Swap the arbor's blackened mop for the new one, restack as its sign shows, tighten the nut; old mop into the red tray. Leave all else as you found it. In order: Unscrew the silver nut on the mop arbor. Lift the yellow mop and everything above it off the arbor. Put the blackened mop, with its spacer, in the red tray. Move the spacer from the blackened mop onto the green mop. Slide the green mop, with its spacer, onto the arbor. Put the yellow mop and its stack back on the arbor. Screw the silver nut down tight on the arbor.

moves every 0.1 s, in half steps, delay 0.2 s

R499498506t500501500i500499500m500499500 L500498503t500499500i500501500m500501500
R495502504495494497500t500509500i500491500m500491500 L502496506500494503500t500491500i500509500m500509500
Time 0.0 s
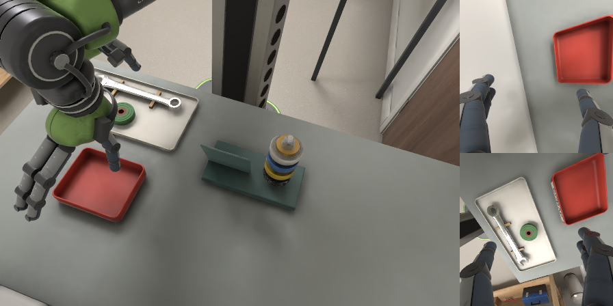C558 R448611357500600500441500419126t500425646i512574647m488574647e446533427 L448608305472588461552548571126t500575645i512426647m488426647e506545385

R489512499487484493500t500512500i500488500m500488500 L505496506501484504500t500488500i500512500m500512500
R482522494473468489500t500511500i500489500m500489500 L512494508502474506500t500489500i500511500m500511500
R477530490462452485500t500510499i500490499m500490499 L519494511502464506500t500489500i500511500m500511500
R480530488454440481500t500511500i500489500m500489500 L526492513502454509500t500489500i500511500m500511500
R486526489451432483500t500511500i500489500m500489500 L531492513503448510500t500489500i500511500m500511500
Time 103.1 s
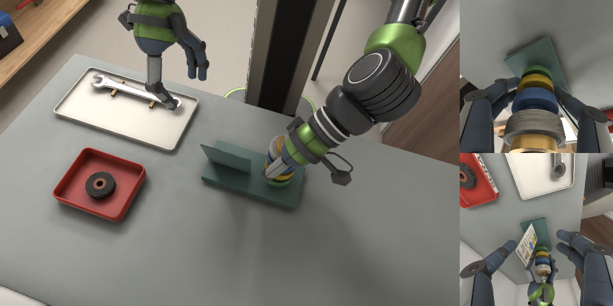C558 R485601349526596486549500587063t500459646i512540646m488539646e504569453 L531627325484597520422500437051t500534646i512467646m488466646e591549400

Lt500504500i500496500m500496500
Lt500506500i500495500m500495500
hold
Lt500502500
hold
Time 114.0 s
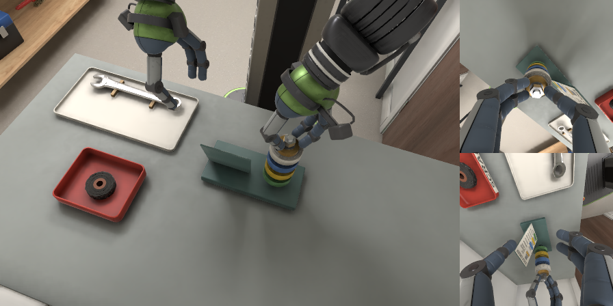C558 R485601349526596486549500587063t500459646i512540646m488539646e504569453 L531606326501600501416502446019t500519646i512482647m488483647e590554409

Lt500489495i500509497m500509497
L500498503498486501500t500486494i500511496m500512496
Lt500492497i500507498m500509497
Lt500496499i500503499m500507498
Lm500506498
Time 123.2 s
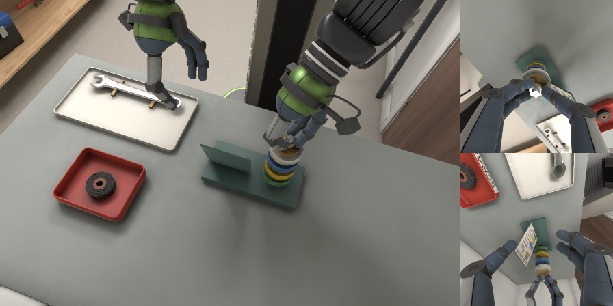C558 R485601349526596486549500587063t500459646i512540646m488539646e504569453 L531606326502600500412502453012t500516644i512489645m488486646e590554408

L502498506501666504500t500492497i500504499m500505498
L502498506501666504500t500491497i500505498m500507498
L503498507497666503500t500491497
L505496506494664502500t500492497m500506498
L506496508494634502500t500497499i500501500m500502499
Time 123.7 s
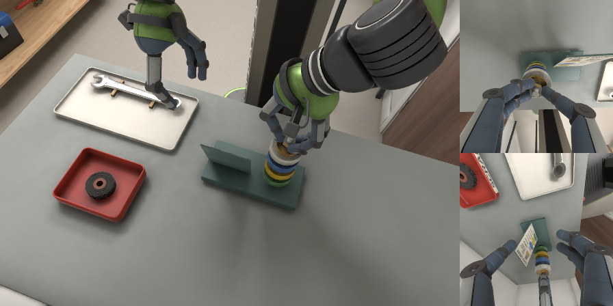C558 R485601349526596486549500587063t500459646i512540646m488539646e504569453 L530606326501600499418502557011t500516644i512489645m488486646e585541393

L506496508496590501500t500501500i500499500m500499500
L504496505502512499500t500502500i500498500m500498500
L503498503506436498500t500503500i500497500m500497500
L501498502509380498500t500504500i500497500m500497500
L503498503507350499500i500497500m500497500
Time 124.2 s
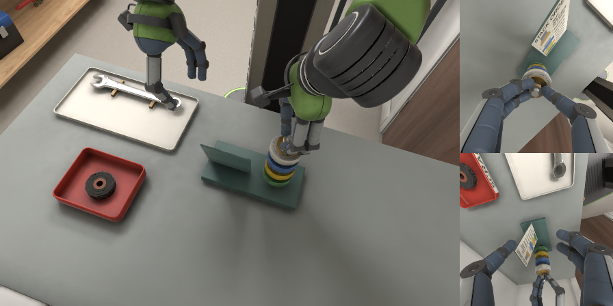C558 R485601349526596486549500587063t500459646i512540646m488539646e504569453 L531606326497600496481504598014t500517644i512488646m488484646e577526384

L501496504506340501500i500497500
L501496504504336502500i500495500m500497500
L501496504501334504500t500501501i500495501
L500496503501334504500i500500501m500501500
L500496503498336504500t500498501i500503501m500504501
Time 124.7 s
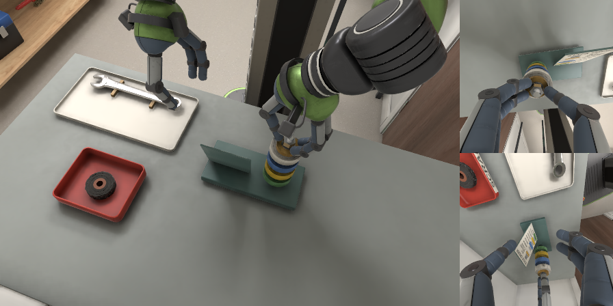C558 R486601349526596486549500587063t500459646i512540646m488539646e504569453 L531606326502600499411502545022t500521644i512484645m488481646e586543395

L498496501498340504500t500496501
L498496501497368505500i500503500m500504500
L497496500495408504500t500499500i500501500m500501500
L498498501497480503500t500494497i500506498m500506498
L500498503500554500500t500489496i500509497m500509497
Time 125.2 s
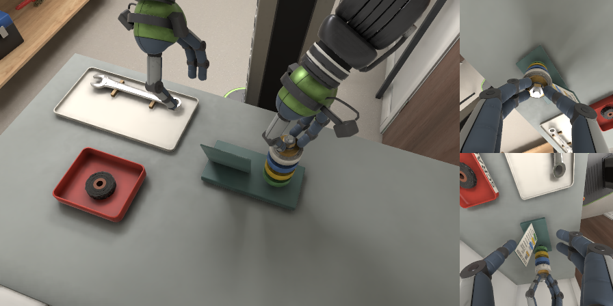C558 R485601349526596486549500587063t500459646i512540646m488539646e504569453 L531606326501600501422501437017t500518646i512485647m488484647e590555410

L501500504500612500500t500489496i500509497m500510497
L501498504500644500500t500494498i500504499m500505498
L501498504500660503500
L501498504500666503500
L502498506503668503500t500493498m500505498
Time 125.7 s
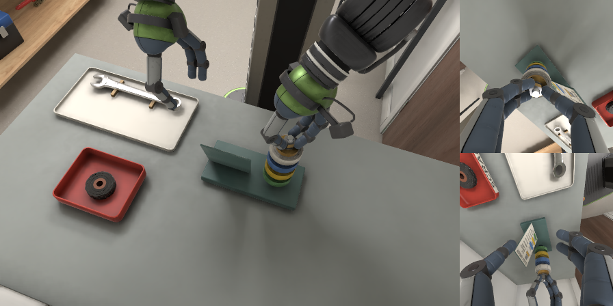C558 R485601349526596486549500587063t500459646i512540646m488539646e504569453 L531606326502600500403502478011t500516644i512489645m488486646e589551404

L502498506503668503500
L503496507500666503500
L505496506497666503500
L506496508495642504500t500497499i500501500m500502500
L506496508497602503500t500500499i500499500m500499500
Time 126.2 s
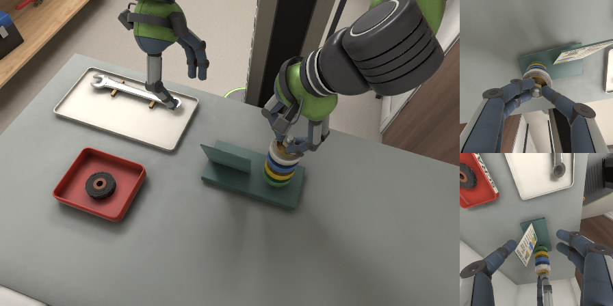C558 R485601349526596486549500587063t500459646i512540646m488539646e504569453 L530606326500600497437503577011t500516644i512489645m488486646e581533388

L506496508500530500500t500501500i500498500m500498500
L505496506506452498500t500503500i500496500m500497500
L504498505509390498500t500504500i500495500m500496500
L503496503509356498500
L501498504507342499500t500502500i500495500m500497500
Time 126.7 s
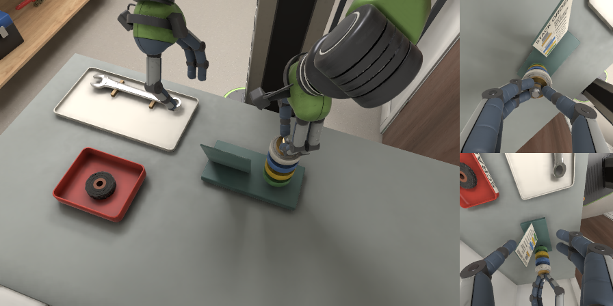C558 R485601349526596486549500587063t500459646i512540646m488539646e504569453 L530606326498600496474503597015t500518645i512488645m488484646e578527385

L500496503504336502500i500495500m500497500
L501496504503334503500t500501501i500496501
L500496503501334504500i500498501m500500501
L500496503499336506500t500497501i500503501m500504501
L500496503498338504500t500496500m500504500
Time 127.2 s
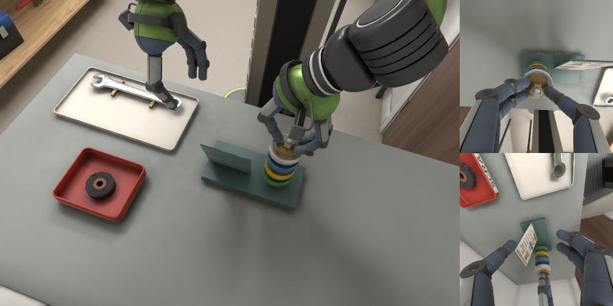C558 R485601349526596486549500587063t500459646i512540646m488539646e504569453 L531606326502600500402502518025t500522645i512480646m488480646e589549401

L498496501497360505500t500495500i500505500m500505500
L497496500495398504500t500498499i500501499m500502499
L498498501497464503500t500493497i500505498m500506498
L500498503498540501500t500486494i500510496m500511496
L501500504500602500500t500486495i500511497m500512496
